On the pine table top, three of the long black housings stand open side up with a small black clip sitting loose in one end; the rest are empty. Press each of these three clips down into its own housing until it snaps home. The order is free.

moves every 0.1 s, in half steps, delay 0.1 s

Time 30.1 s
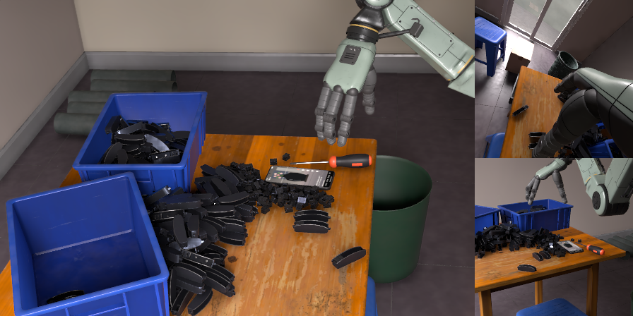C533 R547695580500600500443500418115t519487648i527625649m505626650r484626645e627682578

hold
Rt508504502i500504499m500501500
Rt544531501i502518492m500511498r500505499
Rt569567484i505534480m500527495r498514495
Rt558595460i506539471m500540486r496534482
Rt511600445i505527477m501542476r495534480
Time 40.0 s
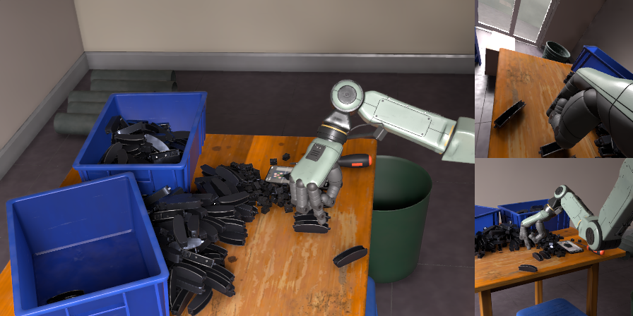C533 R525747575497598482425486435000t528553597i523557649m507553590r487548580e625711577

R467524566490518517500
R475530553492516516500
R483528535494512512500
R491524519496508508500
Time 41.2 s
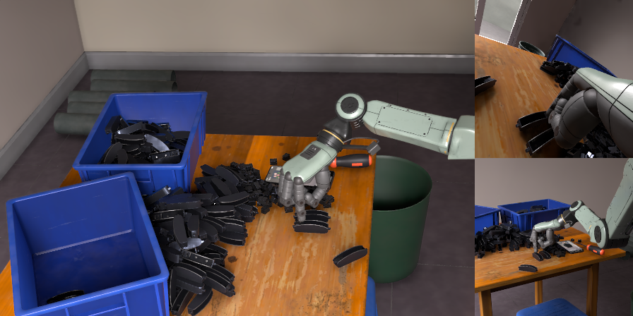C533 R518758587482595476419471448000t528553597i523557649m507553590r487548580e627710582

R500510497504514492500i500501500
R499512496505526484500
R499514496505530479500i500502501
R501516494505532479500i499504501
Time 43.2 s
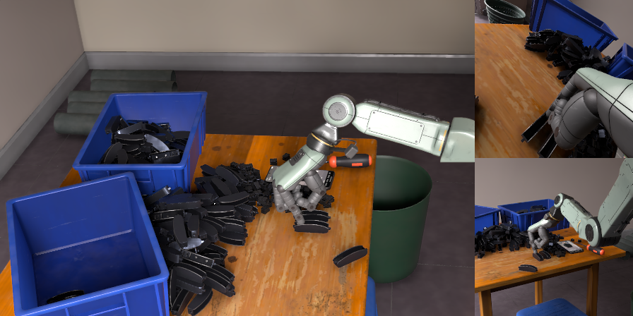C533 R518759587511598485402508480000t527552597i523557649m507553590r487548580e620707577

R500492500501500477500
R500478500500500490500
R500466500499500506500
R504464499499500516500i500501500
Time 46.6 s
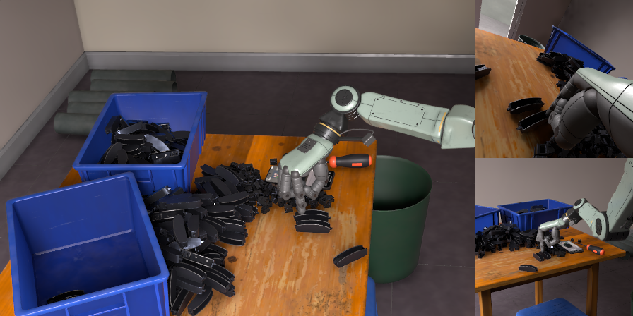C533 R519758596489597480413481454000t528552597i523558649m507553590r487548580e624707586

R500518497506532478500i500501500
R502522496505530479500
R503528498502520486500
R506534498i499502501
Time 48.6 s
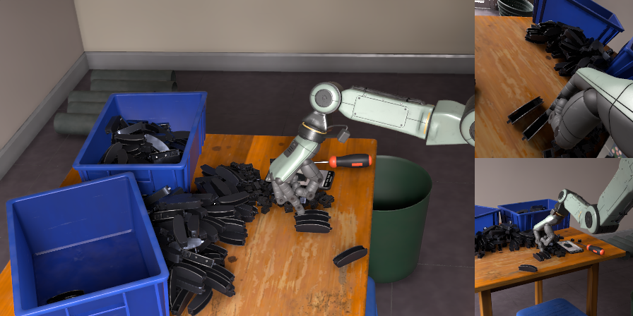C533 R519758596521597486405516473000t528553597i523559649m507553590r487548580e614699583

R502466499499500506500
R504466499499500516500i500501500
R506470501499500518500i500499500
R504482502499500513500
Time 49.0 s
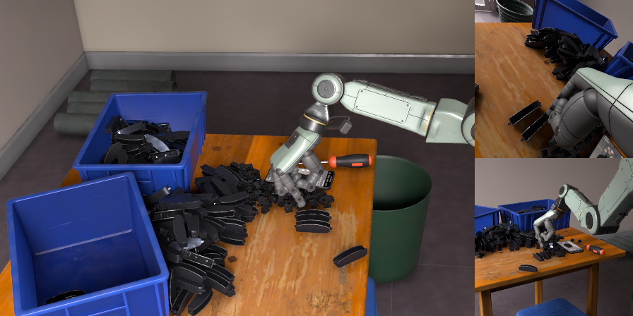C533 R519751596512598485404508473000t528553597i523558649m507553590r487548580e618703583

Ri500499500
Ri500499500
hold
R502496499
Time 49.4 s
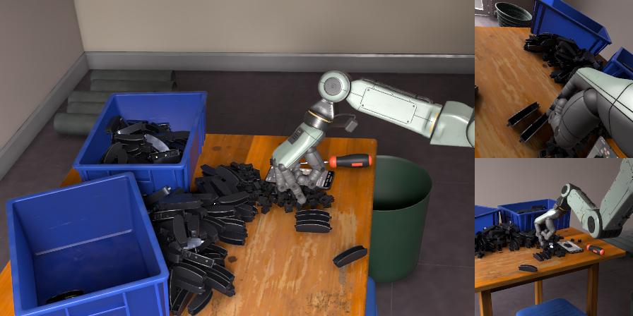C533 R519750596510598485404506472000t528553597i523557649m507553590r487548580e619704583

R508482497
R516464495
R536444491
R555434487
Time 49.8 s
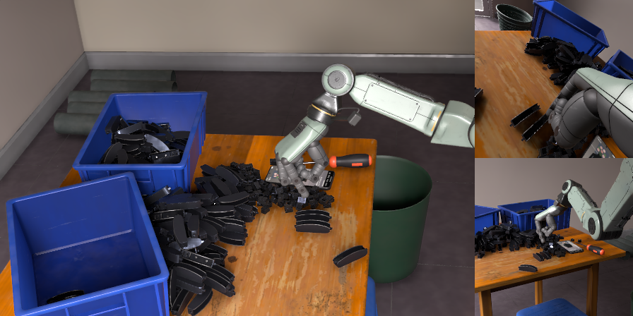C533 R523742595510598485404505473000t528553597i523557649m507553590r487548580e621706582

R559440486
R554452485
R540468491
R527480493
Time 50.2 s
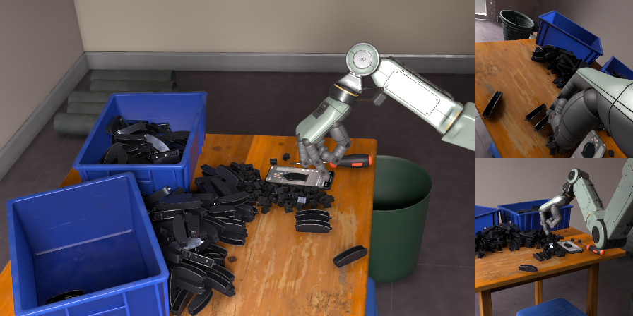C533 R534731592509599486404505473000t528553597i523557649m507553590r487548580e627711580

R515490497
hold
R500500500499500498500
hold
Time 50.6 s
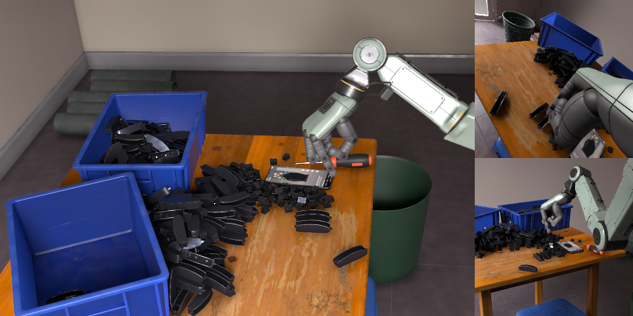C533 R536730592510598485404506473000t528553597i523557649m507553590r487548580e628712580

hold
hold
hold
hold
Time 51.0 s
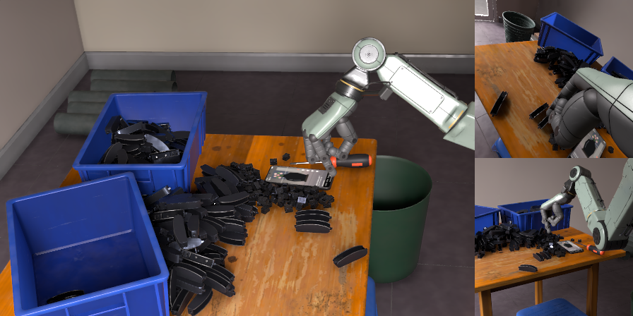C533 R536730592510598485404506473000t528553597i523557649m507553590r487548580e628711580

hold
hold
hold
hold
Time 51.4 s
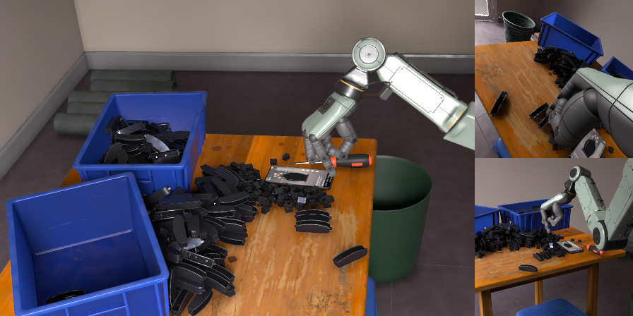C533 R536730592510598485404506473000t528553597i523557649m507553590r487548580e628711580

done
